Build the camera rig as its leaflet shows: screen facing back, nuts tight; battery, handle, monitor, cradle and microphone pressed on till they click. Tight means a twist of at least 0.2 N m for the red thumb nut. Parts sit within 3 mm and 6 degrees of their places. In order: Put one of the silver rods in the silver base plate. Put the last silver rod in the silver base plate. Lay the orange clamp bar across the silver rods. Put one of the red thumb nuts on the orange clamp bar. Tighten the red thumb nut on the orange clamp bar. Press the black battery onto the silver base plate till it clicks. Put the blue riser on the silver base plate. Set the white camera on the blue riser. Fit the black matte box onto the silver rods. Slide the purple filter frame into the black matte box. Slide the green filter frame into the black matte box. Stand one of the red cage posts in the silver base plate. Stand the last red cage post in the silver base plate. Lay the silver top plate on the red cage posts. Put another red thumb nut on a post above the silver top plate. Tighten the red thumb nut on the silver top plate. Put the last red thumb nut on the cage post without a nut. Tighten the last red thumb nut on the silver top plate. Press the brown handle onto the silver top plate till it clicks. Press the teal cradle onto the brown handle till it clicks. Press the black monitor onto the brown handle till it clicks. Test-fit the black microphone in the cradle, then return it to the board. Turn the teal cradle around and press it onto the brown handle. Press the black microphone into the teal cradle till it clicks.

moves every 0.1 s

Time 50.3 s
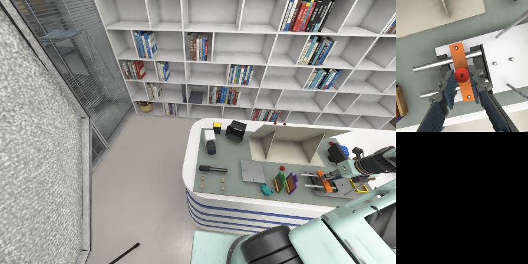C546 R667676332503597526599500489024e615549273

R500505500
R500505500
hold
hold
hold
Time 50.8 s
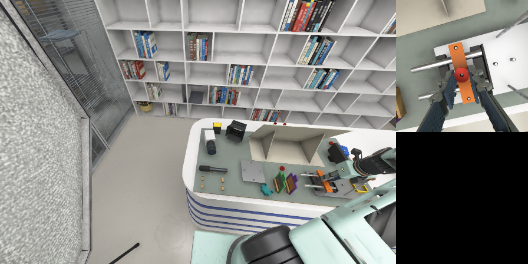C547 R667678332503597526599500489024e616551273

R500499500500500501514
R500499500500500501511
hold
R500500500
hold
hold
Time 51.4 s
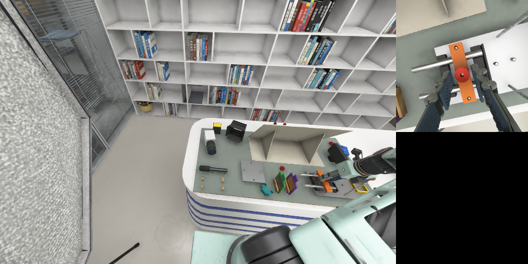C547 R667678332502597526599501489035e616551273

R500500500497500500500
R500501500493500500500
R500501502490500500500
R501500502488500501500
R501499502488500501500
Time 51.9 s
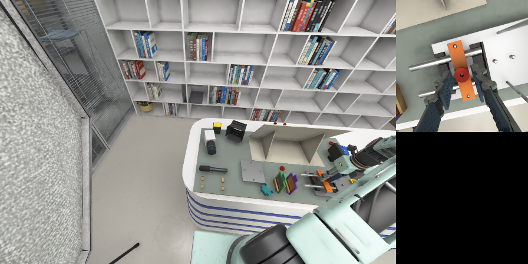C547 R668678333501599510599500489035e613553283

R500499502488500501500
R500500501491488500500
R500501501496468500500
R500501500499453500500
R501500500500449500500
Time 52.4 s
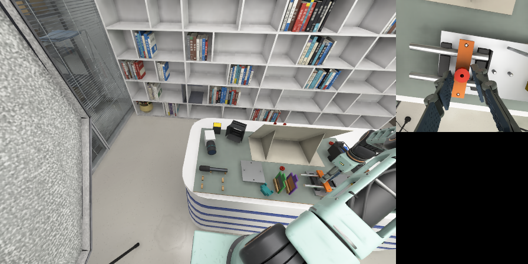C546 R667678333499600500592501540035e613557287

R500500500500448500500
R500500500500448500500
R500500500500448500500
R500500500500448500500
R500500500500461500500
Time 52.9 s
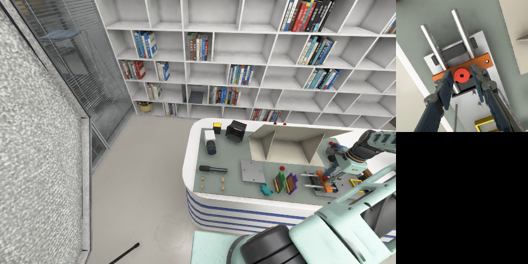C546 R667678333500600500519501598035e617559281

R500500500500482500500
hold
hold
R500500500500501500477
hold
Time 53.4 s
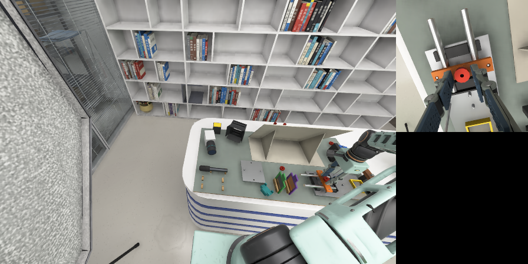C547 R667678333500600499511501599031e618560280

hold
hold
hold
hold
R500500500500511500500e500500499
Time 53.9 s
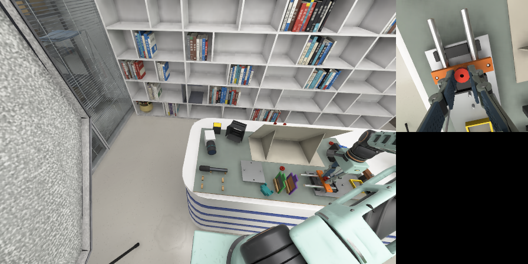C547 R667678333500600499513501599024e618560280

R500500500500532500500
R500500500500546500500
R500500500500549500500
R500500500500551500500
R500500500500550500500
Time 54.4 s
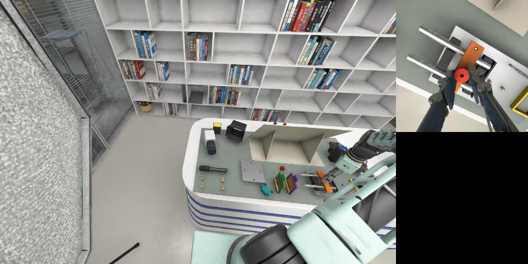C546 R667678333499600500584501554024e615558284

R500500500500551499500
R500500500500550499500
R500500500500551500500
R500500500500551500500
R500500500500549500500
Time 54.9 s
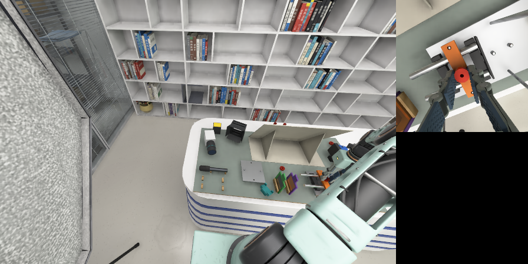C547 R668678333499600500592501462024e611557291

R500500500500549500500
R500500500500550500500
R500500500500550500500
R500500500500550500500
R500500500499551500500
